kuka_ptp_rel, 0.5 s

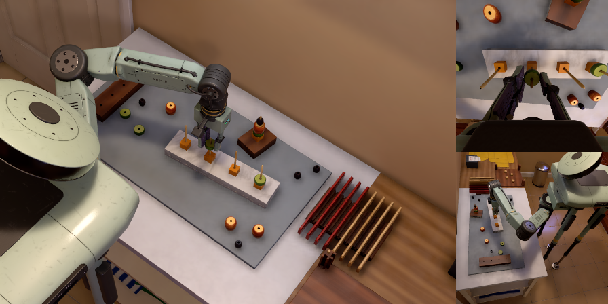R joints -55 108 73 120 -114 -95 -75, 607 -65 126, 0 0 -100, 11 -99 0, 29. Torso joints 592. Base. Camera -278 -679 1649, 48 30 -82, 60 -80 6

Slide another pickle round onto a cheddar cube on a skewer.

PTP_REL {A1 0.18, A2 -2.78, A3 4.06, A4 2.30, A5 4.29, A6 2.38, A7 -1.00}
GRIP(40.5)
